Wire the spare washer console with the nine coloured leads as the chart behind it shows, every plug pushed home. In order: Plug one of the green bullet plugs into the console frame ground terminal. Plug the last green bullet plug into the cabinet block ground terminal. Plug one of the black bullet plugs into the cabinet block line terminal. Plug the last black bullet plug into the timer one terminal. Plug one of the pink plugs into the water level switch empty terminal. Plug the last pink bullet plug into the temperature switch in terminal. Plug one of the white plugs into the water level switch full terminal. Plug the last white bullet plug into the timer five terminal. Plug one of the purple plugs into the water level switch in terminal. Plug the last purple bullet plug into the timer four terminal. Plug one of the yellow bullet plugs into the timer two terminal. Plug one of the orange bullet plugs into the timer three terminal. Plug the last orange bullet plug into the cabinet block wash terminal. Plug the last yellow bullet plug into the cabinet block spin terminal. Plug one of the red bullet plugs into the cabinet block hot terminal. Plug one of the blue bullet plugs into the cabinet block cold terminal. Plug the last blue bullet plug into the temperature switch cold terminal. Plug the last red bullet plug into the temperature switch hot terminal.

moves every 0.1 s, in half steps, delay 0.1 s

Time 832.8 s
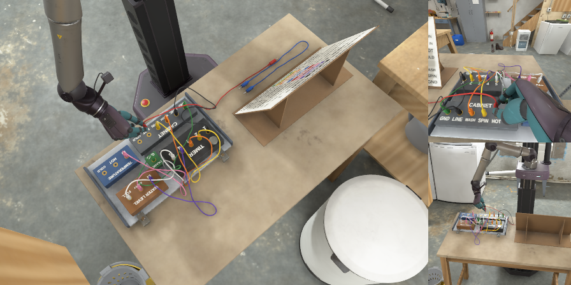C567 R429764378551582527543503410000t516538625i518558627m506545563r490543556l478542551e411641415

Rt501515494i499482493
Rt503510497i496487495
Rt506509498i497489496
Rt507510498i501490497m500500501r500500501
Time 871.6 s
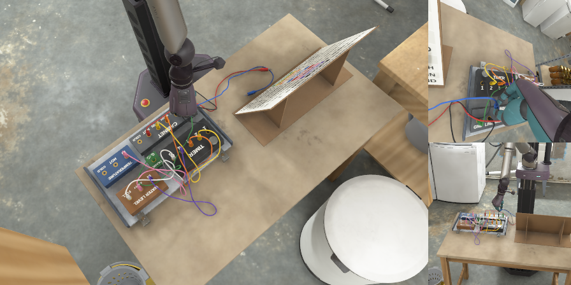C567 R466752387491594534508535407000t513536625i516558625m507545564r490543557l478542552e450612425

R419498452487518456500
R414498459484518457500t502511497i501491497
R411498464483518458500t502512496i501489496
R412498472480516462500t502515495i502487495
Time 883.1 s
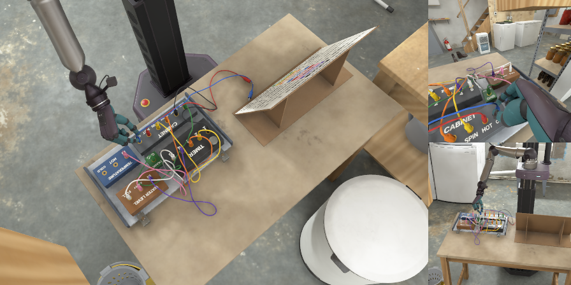C567 R423769372561579495492500400001t515535624i516558626m506544574r490541566l479539560e362675465

Rt500504500i501494499
Rt500501500i500497499
Rt501505498i501493497m500500499r500500499l500500499
Rt501510496i502489496m500500497r500500497l500500497
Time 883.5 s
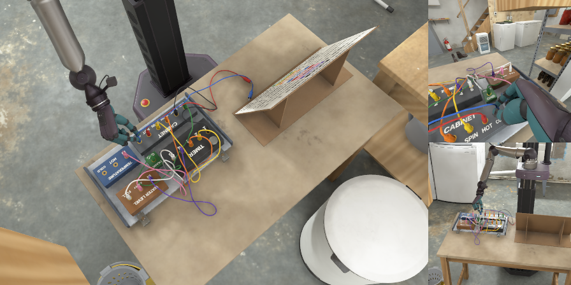C567 R423769372561579495492500400000t515536625i516555626m506544574r490541566l479539560e362675465

Rt501512496i502488496l501500497
R502500501i502487495m500500497r500500497
R502504501m500500497r500500497l501501497
R502508501m500500497
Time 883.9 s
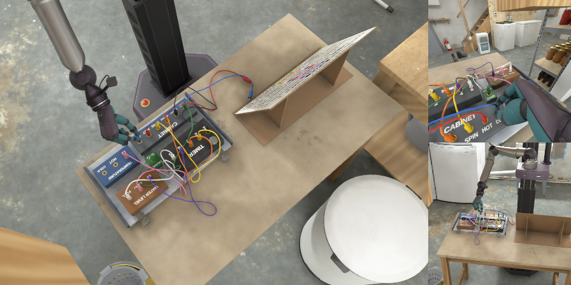C567 R423769372561579495492500400000t515537624i517553626m506544571r490541562l479539557e362675465

R502512501499500502500m500500497r500500497l500500498
R502512501m500500497r500500497l500500498
R502512501
Rm500500497r500501498l500501498
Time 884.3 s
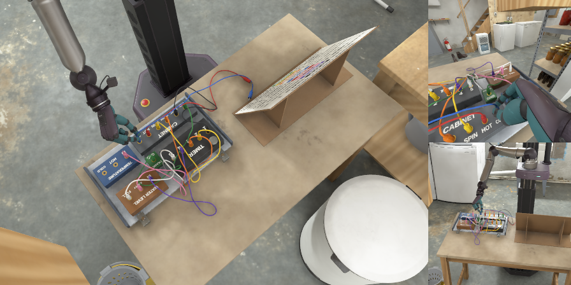C567 R423770372561579495492500400000t516537624i517553625m506544567r490540559l479540553e362676465

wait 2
R502512501m500501498r499501499l500501499
R502514501
R503516500
R503516500r500501499
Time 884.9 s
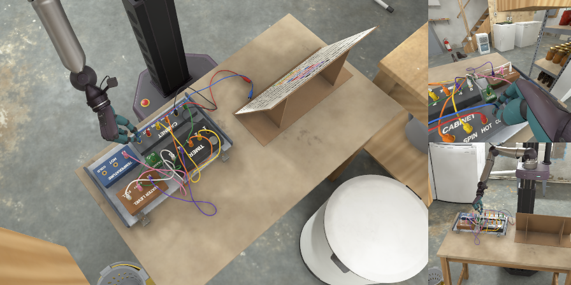C567 R423770372561579494492500400000t517537624i517553625m506545563r490542557l478541551e362677465

R503516500
R502512501
R502514501
hold
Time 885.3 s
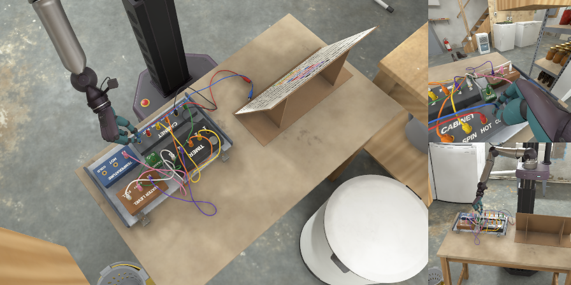C567 R423771372561579494492500400000t517537624i517553625m506545563r490543556l478541551e362678465

hold
hold
R502504501
R502498501i501489496l500501500
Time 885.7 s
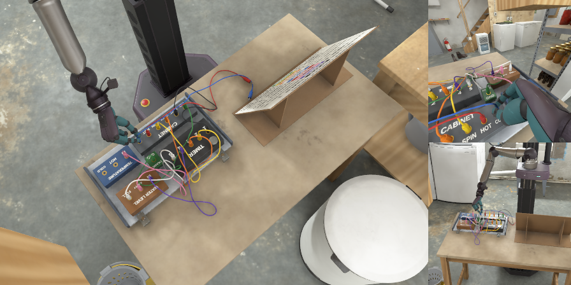C567 R423771371561579494492500400000t517537624i517552625m506545563r490543556l478541551e362678465

R502496501t499507498i501494498m500500502r500500502l500500501
Rt499499499i499504499m500499503r500499504l501499503
Rt499493500i499511500m500499509r500499506l501498507
Rt499492500i498512500m500499506r500499504l500499504
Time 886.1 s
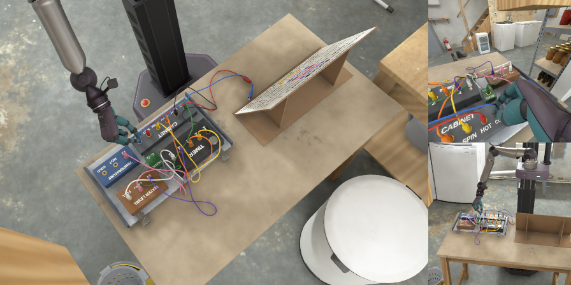C567 R423771372561579495492500400000t516536624i517555625m507544566r490542559l479541553e362677464

Rt499492500m500500503
Rt499497500i499503500m500500502r500500502l500500502
hold
Rt500501500m500500502r500500502
Rm500500502r500500502l500500501
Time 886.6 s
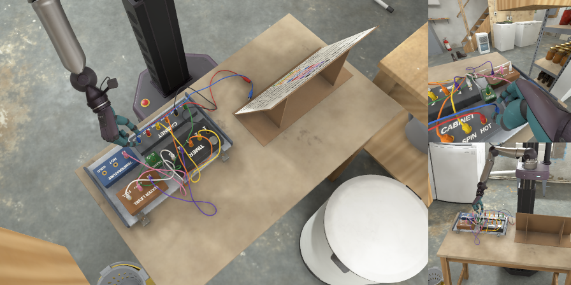C567 R423771371561579495492500400011t514528624i515565625m507544572r490541564l478540558e362677464

hold
Rr500499501
Rr500499501l501499501
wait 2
R493484503
R486466502e497460500
R480442503502494501500
